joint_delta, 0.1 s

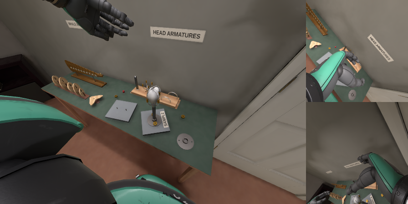R joints 65 33 -2 106 81 -82 78, 487 -142 646, 2 98 -20, 100 -3 -3, 96, tips 15 -12 123, 21 106 124, 4 106 125, -13 107 122, -28 104 102. L joints 64 109 -20 136 -79 66 -55, 391 272 535, 56 -67 -49, -55 -74 38, 56, tips 15 -11 124, 24 -81 126, 6 -83 125, -10 -40 66, -22 -39 60. Torso joints 301. Base. Head 27 43. Camera 104 38 597, 60 33 -73, 45 -89 -3

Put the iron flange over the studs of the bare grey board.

R501499499499499501500500 L470476455541457457447495t500498500i500501500m500502500r500500500l500500500 B500500500 E499499
